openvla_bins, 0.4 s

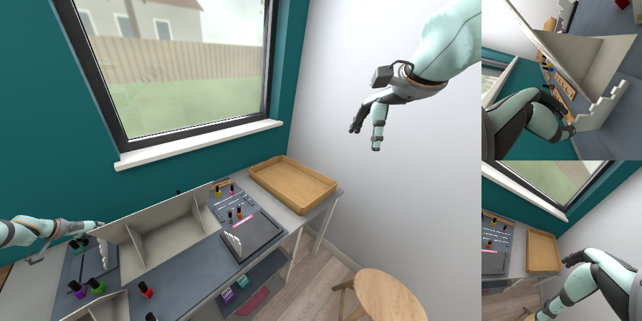R 274 -53 358, 1 86 51, 16 -50 85, 81, tips 13 -10 103, 18 89 104, 3 90 105. L -579 290 635, -23 62 75, -81 30 -50, 22, tips 13 -22 104, 17 -57 106, 3 -57 105. Base. Head 9 27. Camera 697, -1 -86 -51

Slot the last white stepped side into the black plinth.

128 128 128 128 128 128 255 128 128 128 128 128 128 128 128 128 129 136 132 128 128 128 68 128 128 128 128 128 128 128 128 128 128 128 128 128 128
